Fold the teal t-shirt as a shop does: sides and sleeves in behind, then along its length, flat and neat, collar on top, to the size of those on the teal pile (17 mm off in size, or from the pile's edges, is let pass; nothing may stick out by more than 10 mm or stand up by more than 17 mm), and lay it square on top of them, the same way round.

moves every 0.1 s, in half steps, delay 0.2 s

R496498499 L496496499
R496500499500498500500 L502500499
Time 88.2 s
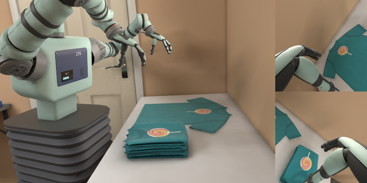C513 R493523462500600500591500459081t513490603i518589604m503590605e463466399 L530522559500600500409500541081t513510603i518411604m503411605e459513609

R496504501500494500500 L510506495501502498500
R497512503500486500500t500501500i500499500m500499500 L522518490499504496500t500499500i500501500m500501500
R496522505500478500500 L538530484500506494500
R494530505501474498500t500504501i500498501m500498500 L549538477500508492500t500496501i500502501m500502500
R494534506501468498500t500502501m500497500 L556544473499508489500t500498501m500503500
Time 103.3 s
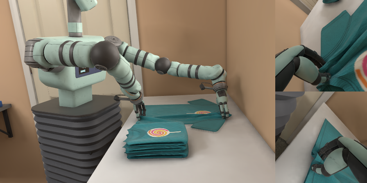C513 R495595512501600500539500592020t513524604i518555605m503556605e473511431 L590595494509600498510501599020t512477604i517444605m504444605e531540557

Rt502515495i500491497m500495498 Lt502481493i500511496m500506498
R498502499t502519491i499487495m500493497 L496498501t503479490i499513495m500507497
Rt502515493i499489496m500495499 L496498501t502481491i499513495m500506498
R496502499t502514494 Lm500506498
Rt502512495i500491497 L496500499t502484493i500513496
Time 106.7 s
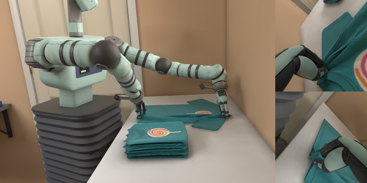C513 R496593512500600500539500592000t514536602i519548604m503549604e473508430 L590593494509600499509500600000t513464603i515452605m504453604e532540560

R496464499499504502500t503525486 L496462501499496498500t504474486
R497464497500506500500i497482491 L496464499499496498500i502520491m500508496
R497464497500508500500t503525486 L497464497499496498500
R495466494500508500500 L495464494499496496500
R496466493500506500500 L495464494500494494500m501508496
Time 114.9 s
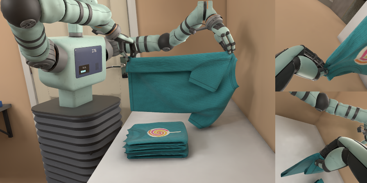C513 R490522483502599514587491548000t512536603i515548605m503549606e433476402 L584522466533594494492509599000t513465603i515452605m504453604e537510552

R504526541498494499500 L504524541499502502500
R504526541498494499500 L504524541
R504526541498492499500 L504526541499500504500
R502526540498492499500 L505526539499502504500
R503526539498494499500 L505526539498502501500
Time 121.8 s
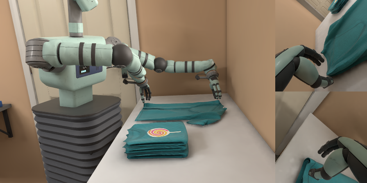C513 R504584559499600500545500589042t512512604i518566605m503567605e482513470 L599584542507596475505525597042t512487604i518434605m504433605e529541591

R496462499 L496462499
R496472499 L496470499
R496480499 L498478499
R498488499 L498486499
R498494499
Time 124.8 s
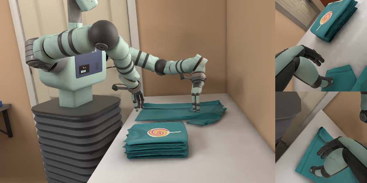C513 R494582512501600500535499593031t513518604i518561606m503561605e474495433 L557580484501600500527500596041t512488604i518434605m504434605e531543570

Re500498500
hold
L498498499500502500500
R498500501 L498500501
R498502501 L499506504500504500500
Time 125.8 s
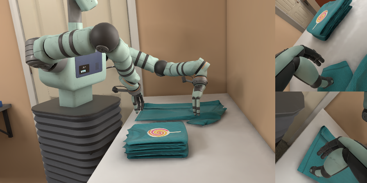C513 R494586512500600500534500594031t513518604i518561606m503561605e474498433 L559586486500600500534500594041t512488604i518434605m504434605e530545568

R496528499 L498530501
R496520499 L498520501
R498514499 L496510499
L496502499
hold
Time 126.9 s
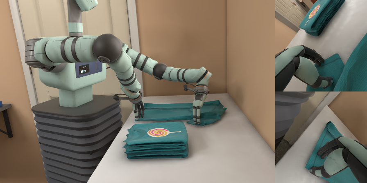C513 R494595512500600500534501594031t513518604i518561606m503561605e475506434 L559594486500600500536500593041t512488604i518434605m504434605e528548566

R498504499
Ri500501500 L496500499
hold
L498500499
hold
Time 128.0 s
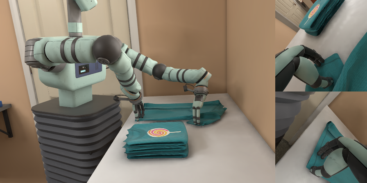C513 R494595513500600500534500594025t513522604i518559605m503560605e475507434 L559595486500600500536500593037t512485604i518436605m504435605e528549566

Rt502518493i499487496m500492498 L498500499t503474491i499517495m500511498
R496500499t501507498i500494499m500496500 L496500499t501489497i499509498
Rt500502500i500496500 Lt500499501i500504500m500503501
R498502499t500499501i501498500m500499501 Lt500503502i500503500m500501502
Rt499498501i501499500m500500501 Lt500504502i500502500
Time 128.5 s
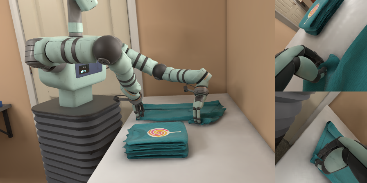C513 R494595512500600500534500594002t514536601i517549603m503552603e475507434 L559596486500600500536500593001t514463600i517450603m504448602e527549566

Rt499497502i500500501 L498502499t500505502i500500501
Rt499496502i500502501m500501501 Lt500505502
Rt500496501 Lt500505502i500498501m500499501
Rt500497501i500503501 Li500497501m500498501
Rt500495501i500504501m500502501 Lt500506501i500494501m500496501
R496502499t500493502i500506502m500504502 Lt500509502i501492502m500493502
Rt500493501i501507501 Lt499510502i501491502
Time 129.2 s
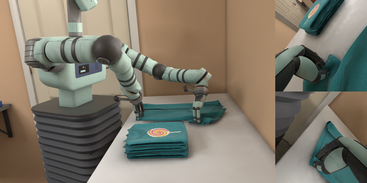C513 R494595512500600500534500594007t513531603i517548604m503551604e475507434 L559595486500600500536500593008t513470603i517451604m504449604e527549566

Rt500493501i501507501m500504501 Lt499509501i501492501m500494501
Rt500494501i501507501m500504501 Lt500508501i500492501m500494501
Rt500495501i500506502m500504501 L499502502t500507501i500493501
R498502499t500495501i500506502m500504502 Lt500506501
Rt500500501i500503501m500501501 Lt500496500i500501500m500500501
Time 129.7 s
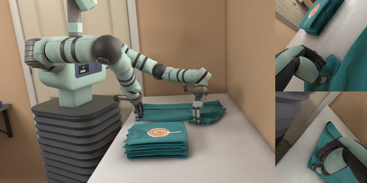C513 R494595512500600500534500594018t513524604i518554605m504554605e475507434 L559595486500600500536500593025t513479604i518442605m504442605e528549566

Rt501511497i500496498m500497499 L498504501t501483496i500510498m500505499
Rt502521494i500489497m500494498 Lt503472490i499517494m500509497
R500502500t502523491i499487495m500492497 Lt503470487i499519493m500510496
Rt502522490i499486495m500492498 Li499514495m500508498
Rt502519490i499487495m500493498 Lt503483492
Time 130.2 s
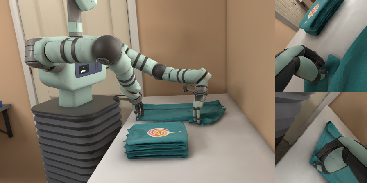C513 R494595512500600500534500594002t514535602i518549603m504551603e475507434 L559596486500600500536500593001t513463600i517451603m504449602e527549566

R496500499t502518491i500488495
R496502499t502516493i500489496 Lt503486494i501512496
Rt501512495i500492497m500496499 L500502500t502492497i501509497m500502500
R498502499t501507498i500495499m500498500 Lt501496500i501506499m500501501
Rt501512495i500491497m501496499 Lt501495499
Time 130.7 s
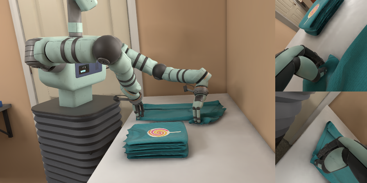C513 R494595512500600500534500594001t513536602i517549604m503549604e475507434 L559595486500600500536500593000t513462601i518451604m504451603e527549566

hold
Rt502520490i499486494m501493497 Lt502486494i499512496m500505499
Rt503523488i499484493m500492497 Lt503480489i499516493m500507497
Rt503524487 Lt503478488i499518492m500507497
Lt503477488m500507497
Ri502483493m500492497 L498502501
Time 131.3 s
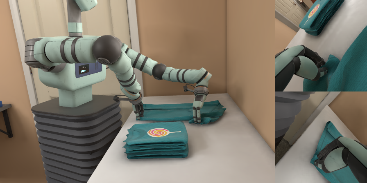C513 R494595512500600500534500594000t512535602i514548604m504548604e475507434 L559595486500600500536500593000t513463602i518451604m503452604e527549566

Lt505477488i502519492m501507497
Rt504525486m501491496 Lt506477487i503520491
hold
Rt501527485m501491496 Lm501508496
hold
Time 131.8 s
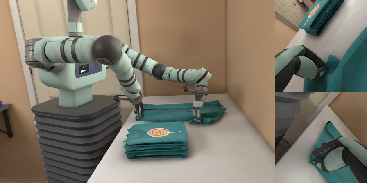C513 R494595512500600500534500594000t516534603i524545604m504547604e475507434 L559595486500600500536500593000t512462602i516451605m504452604e527549566

hold
R496500499 L498500501
R496498499 L498494501
R498494499 L498484501502498501500
R498488499 L498474501
R498484501 L498468501501498498500
R497482503 L499466504501496498500
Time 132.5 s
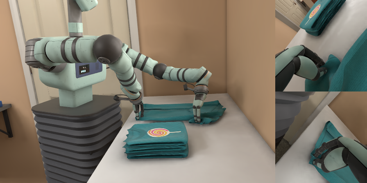C513 R494594512500600500534501594000t516534603i524545604m504547604e475505434 L559593486499600500535500594000t512462602i516451605m504452604e528548567

R496482505 L499464510500494500500
R498482508 L500464515
R499484510 L503468518500496500500
R499486510 L502472520500494500500
R499488510 L501476523500494500500
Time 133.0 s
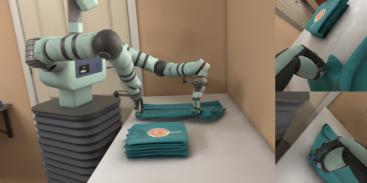C513 R494590514500600499534501594000t516534603i524545604m504547604e476502435 L560584489500600500531500595000t512462602i516451605m504452604e530544572

R498488512 L503480526500494500500
R498490512 L504482528500494500500
R498492512 L503482530500494500500
R500492515 L503484530500494500500
R500494515 L505488531500494500500
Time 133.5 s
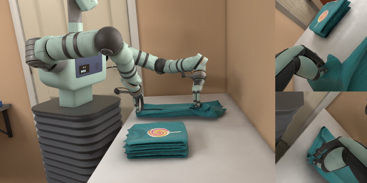C513 R495588517500600499534501594000t516534603i524545604m504547604e477500438 L561579497500600500525500597000t512462602i516451605m504452604e531542580

R500494513 L505492533500494500500
R500496513 L505492533500494500500
R500498513 L505496531502494501500
R500498513 L505502531502492501500
R500500513 L505506531500492500500
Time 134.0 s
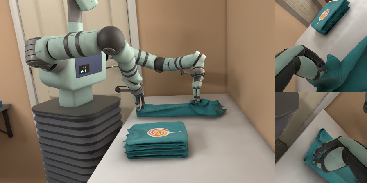C513 R496587521500600499534501594000t516534603i524545604m504547604e478500441 L563577506500600500519500598000t512462602i516451605m504452604e530541588

R498502512 L505508533500492500500
R499502510 L505508531500492500500
R501502511 L504510528500492500500
R499504510 L504512528500494500500
R498504512 L505514526501494498500
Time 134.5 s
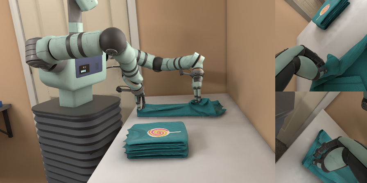C513 R497588525500600499534501594000t516534603i524545604m504547604e479501444 L565581515500600500511500599000t512462602i516451605m504452604e527542595

R500504513 L503518524501494498500
R499506510 L502518521500494500500
R500508508 L502518520
R500506508 L502518515500496500500
R498504506 L502512509
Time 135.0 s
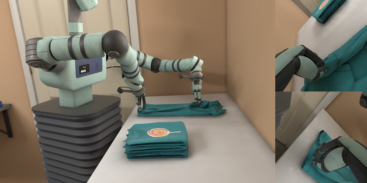C513 R497590528500600499534501594000t516534603i524545604m504547604e480503447 L567586521500600500506500600000t512462602i516451605m504452604e524544599

R497502503 L498506506
hold
L498498499
hold
hold
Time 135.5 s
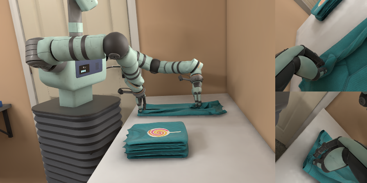C513 R498591529500600500534501594000t516534603i524545604m504547604e480504448 L568589523500600500505500600000t512462602i516451605m504452604e523545600

R498496501502500499500t501527486 L498494501502498499500
R499494504505500497500t499520491i493490496m500494497 L497494503504498499500t503484492i501515494m500505498
R496492505504502499500t497505498i494498499m499500499 L496494505504500499500t502499499i501505498m499500500
R496494505504502499500t497495501i496503501m499503501 L498494506504500499500t501509502i501498500m499497501
R498496506505500497500t498489501i498508501m499509501 L498494506504500499500t500514502i499493500m499493501
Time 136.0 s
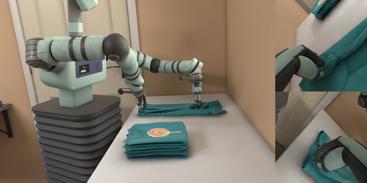C513 R498591530500600502534498594000t515534603i520547605m504547604e480506447 L568588524500600502504498600000t513463602i518451605m504452604e523544600

R499496504507500498500t499491501i498506501m500505501 L499496504505500497500t500512503i500495501m500496501
R497494503506500500500t499490500i498509500m500507500 L499496504505500497500t500511501i500493500m500493500
R497494503506500500500t500497500i499502500m500502500 L498496506504500499500t500504500i500498500m500498500
R498496506507500498500t500494500i500506500m500506500 L498494506504500499500t500505500i500495500m500494500
R498498506507500498500t500498500i501502500m500503500 L498494506504500499500t500501500i500498500m500498500
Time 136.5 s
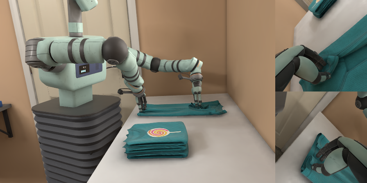C513 R498590531501600507534493594020t512523604i517556605m503555605e479509445 L568588525501600507504493600021t513478605i518444605m503444605e524542601

R498496508507500498500t500496500i500504500m500504500 L499496510507500498500t500503500i500496500m500496500
R500496513507500498500i500502500 L502498515509500498500m500498500
R500498515507500498500i500502500 L503496518509500498500t500502500m500498500
R500496515509500498500t500498500m500501500 L503496518507500498500t500502500
R500496515509500498500i500501500 L501496517506500500500m500499500
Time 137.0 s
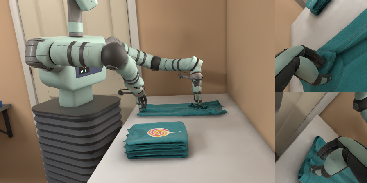C513 R499590534503599514534486593028t512519604i518560605m503560605e479514443 L569588529503599513504487599028t513481604i518440605m503440605e524540602

R500498515507500498500 L501496517506500500500
R500498515504500499500 L501496517507500498500
R500496515 L501498517
R500496515502500499500 L503496518502500499500
R498498514 L503496518502500499500
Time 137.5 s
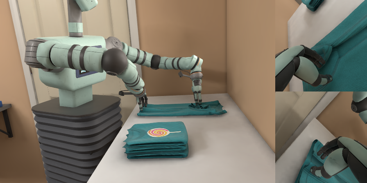C513 R500590539504598519534481592030t512518604i518561605m503560605e478518445 L570588534504598518504481598030t513482604i518440605m503439605e524538604

R498498514 L501496517504500499500
R500496513 L501496517
L501496511
R498498501
hold
